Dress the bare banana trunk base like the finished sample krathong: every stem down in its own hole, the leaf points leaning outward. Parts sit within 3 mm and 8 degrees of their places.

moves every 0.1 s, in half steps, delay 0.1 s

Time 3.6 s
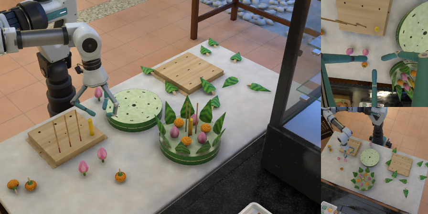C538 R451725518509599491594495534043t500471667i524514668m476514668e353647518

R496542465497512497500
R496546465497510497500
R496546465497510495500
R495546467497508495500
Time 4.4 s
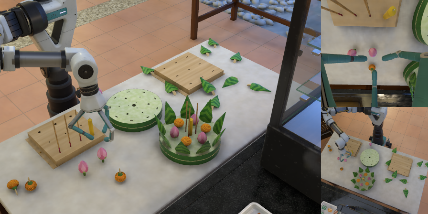C538 R450741505511599488597492523045t500471667i525515668m475515668e351655515

R499534496e501516496
R500526500e501508498
R501522504
hold
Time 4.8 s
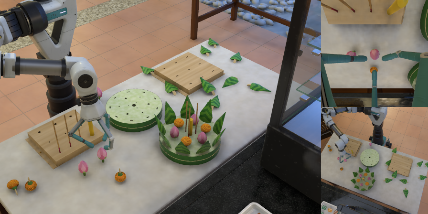C538 R450747504512598487597491522045t500471667i525515668m475515668e351657515

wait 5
R501496504
hold
hold
R501510502
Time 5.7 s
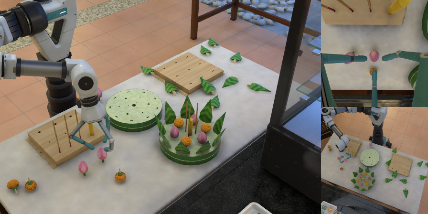C538 R450748504512598487597491522045t500471667i525515668m475515668e351657515

R499524502
R499538502
R499542502
R499538504
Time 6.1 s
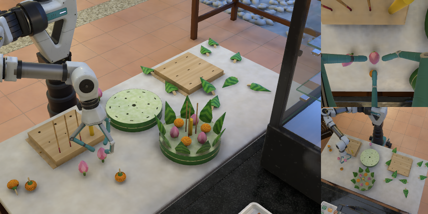C538 R450753504512598487597491522045t500471667i525515668m475515668e352660514

R499532504
hold
hold
R501500502
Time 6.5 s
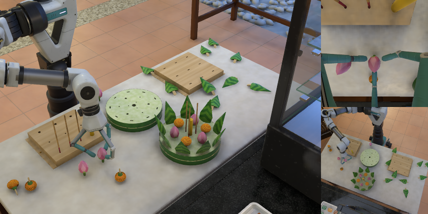C538 R449758504512598487597491522045t500471667i525515668m475515668e352662514

hold
hold
Rt500503500i497498500m503498500
Rt500505500i496497500m504497500
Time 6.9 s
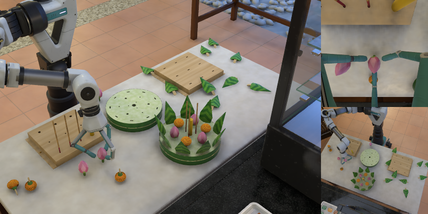C538 R450759504512598487597491522045t500471667i525515668m475515668e352663514

Rt500505500i496497500m504497500
Rt500505500i496498500m504498500
Rt500505500i495498500m505498500
Rt500505500i495498500m505498500
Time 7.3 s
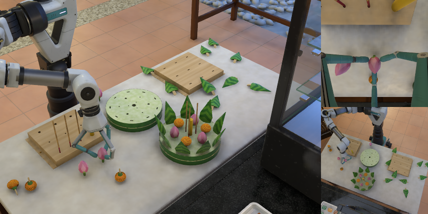C538 R450759504512598487597491522032t500478667i520511668m480511668e352663514

Rt500501499i499499499m502499499
Rt500502498i496497497m504497497
Rt500505496i493496495m507495495
Rt500506497i492496496m508495496
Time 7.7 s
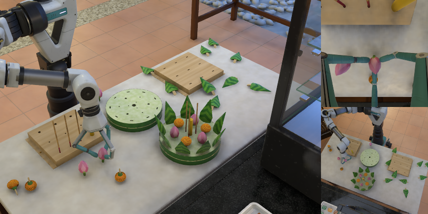C538 R450759504512598487597491522029t500479667i519510667m481511667e352663514

R499494504
R501474509m507496497
R505452518e501476504
R518438550e510464507
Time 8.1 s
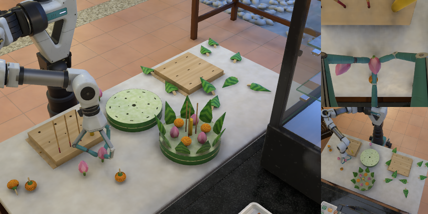C538 R450757505512598487597491522028t500480666i518510667m482510667e352661514

R529440584
R539450612
R544458624
R544464629e562470515
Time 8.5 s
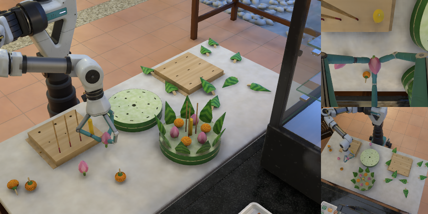C538 R455747519512598487597491522028t500480666i518510667m482510667e359655516

R546464629502502501500e568466519
R546466629
R544468629
R543480626
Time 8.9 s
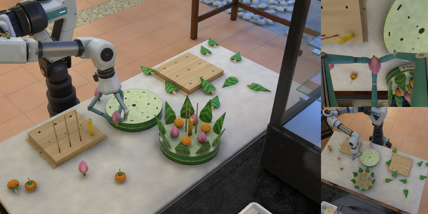C538 R462741541512598487597491521028t500480666i518510667m482510667e372649520

R540492615e577484530
R527516582
R515534546
R505532516
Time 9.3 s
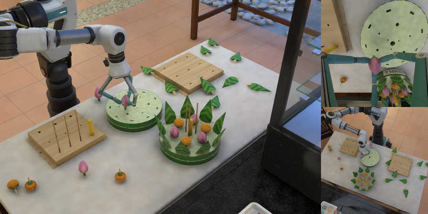C538 R468741559511599487597492521028t500480666i518510667m482510667e384648524

hold
hold
hold
R495506503501498490500
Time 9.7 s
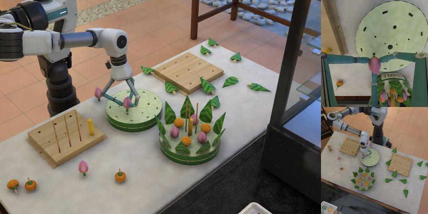C538 R469745559511599487597491521028t500480666i518510667m482510667e384649524

R492514506501496482500
R492514506501498482500
R496508505
hold
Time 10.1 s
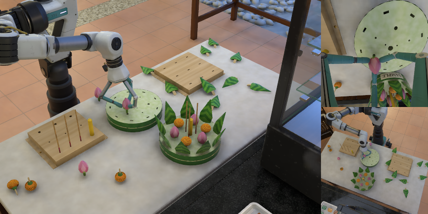C538 R468747560520597488596483523028t500480666i518510667m482510667e379652521

R501502504
hold
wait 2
R499496502
R501492502
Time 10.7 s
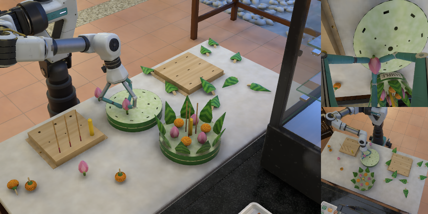C538 R468747560521597488596482522028t500480666i518510667m482510667e379652521

R502490501498498501500
R502492501
R502496501
R502500501
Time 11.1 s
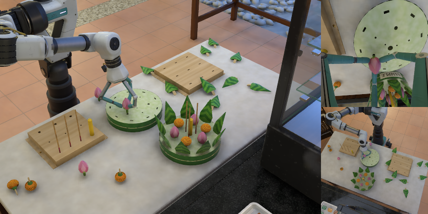C538 R469746560520597488596483523028t500480666i518510667m482510667e379652521

hold
hold
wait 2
R499500502501502502500
R499504502
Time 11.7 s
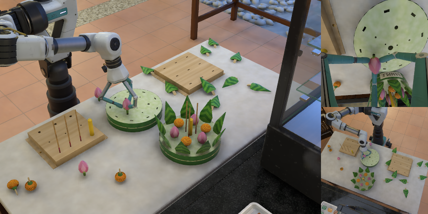C538 R469747559520597488596483523028t500480666i518510667m482510667e380652521

R499508504
R499510504
R499510504
R499512502
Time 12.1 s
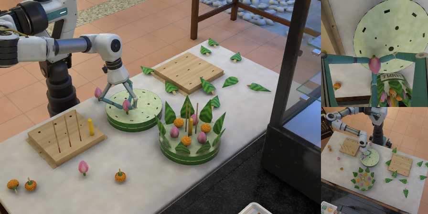C538 R468749560519597488596484522028t500480666i518510667m482510667e380653521

R501512502i493497497m507495496
R501512502
R501510502
R499512502
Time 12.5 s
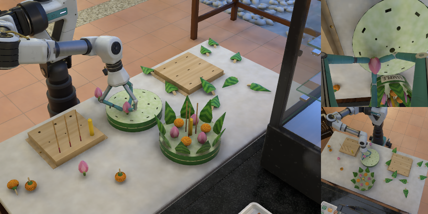C538 R469751560519597488596484522028t500480666i518511667m482510667e381654521

R499512502
R499512502
hold
hold
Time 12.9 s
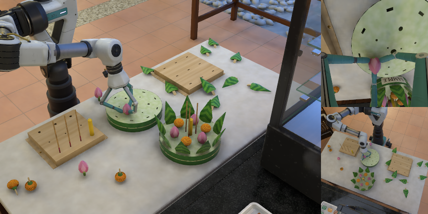C538 R468753559519597488596484522028t500480666i518511666m481510667e381656521

hold
Rt500502499i497498499m504498498
Rt500499500i500500501m501500500
Ri501500500m499500500
Rt500498500i501501500m499500500
Rt500498500i502501500m498501500
Rt500497500i502502500m498501500
Rt500494500i505503500m495503500
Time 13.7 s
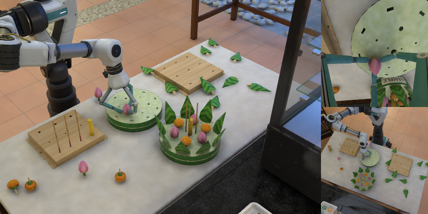C538 R468753559519598488596484522033t500477666i520512667m479511667e381656521

Rt500495501m496503500
hold
Rt500499501
R499486504
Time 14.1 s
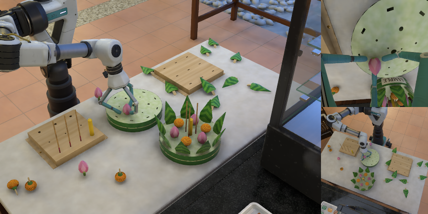C538 R468753559519597488596484522044t500472667i525515667m475514667e381656521

R494466506e491478503
R491444510e482466503
R488430511e479458506
R491440510
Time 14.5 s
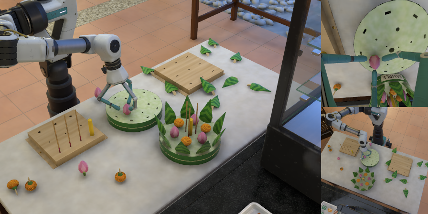C538 R467746560519597488596484522044t500471668i525515667m475514667e379651521

R494462505
hold
hold
R501498502
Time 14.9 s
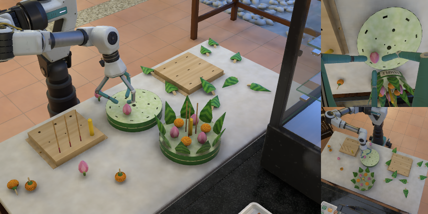C538 R466741561519597488596484522044t500471668i525515667m475514667e378648522

hold
R500496492502502501500t500505500i496497500m504498500
R502494467504506501500
R503490434508512500500t500505500i496498500m504498500
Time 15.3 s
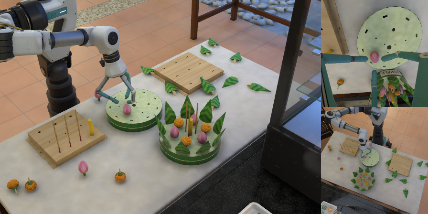C538 R467741559519598489596484521037t500476667i522512667m478513667e376649521

R504488405510518501500t500505500i496498500m504498500
R504488384514522502500t500505500i496498500m504498500
R505488374514524502500t500505500i496498500m504498500e458516487
R506490370516528503500t500505500i496498500m504498500e470516489
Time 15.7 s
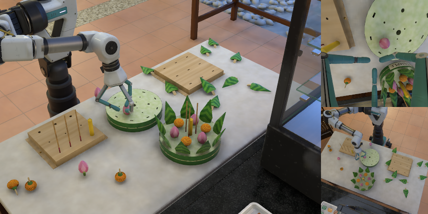C538 R467740540516598495598484508026t500482667i517510667m482510667e369652518

R506494370515528505500t500505500i496498500m504498500e486520492
R506498370515530505500t500505500i496498501m504498501e498524493
R506504370515528505500t500505500i496498501m504498501e508528494
R506510370513528504500t500505500i496497500m504497500e518528497
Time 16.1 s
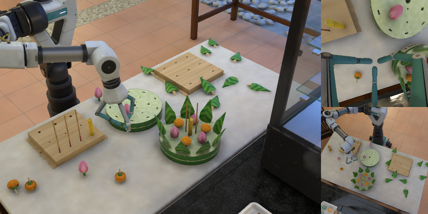C538 R469739518513599502599487489014t500489667i512507668m487508668e367655517

R506516370513526506500t500505500i496497500m504497500e535532500
R506528376511524505500t500505500i496497500m504497500
R506542385509522505500t500505500i496498500m504498500
R504552411507518504500t500504500i495497500m504497500
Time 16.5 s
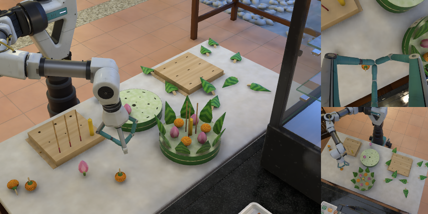C538 R470744496511599509596492474001t500495668i507504668m493504668e374661517

R500556446i495497500m504497500
R500546479m505497499
R499528496t500504498i496498497m504498498
Rt500505497i496497496m504498497
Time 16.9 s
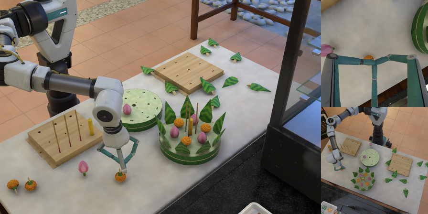C538 R470753488510599511595494469000t500496669i505503669m494503669e378667518

hold
Ri496497497
Rt500504498
R499502502t500503498i496498498m503498498
R501510502
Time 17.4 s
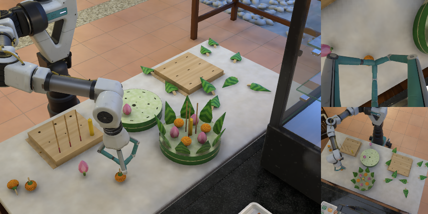C538 R470753488510599510595493469000t500496668i505504668m495504668e378667517

R499518502498500499500
R500522500m503498498e506508502
R495518496i497498498e502508501
R490508493501500496500
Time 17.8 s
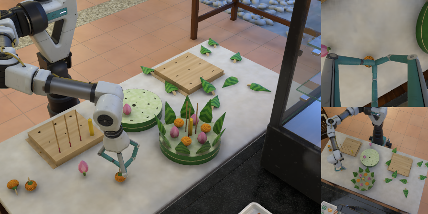C538 R470757488510599509595493469000t500496668i505504668m494504668e378668517

R483500488504500493500
R478494483507502490500
R476494482510502488500
R476496482512500487500
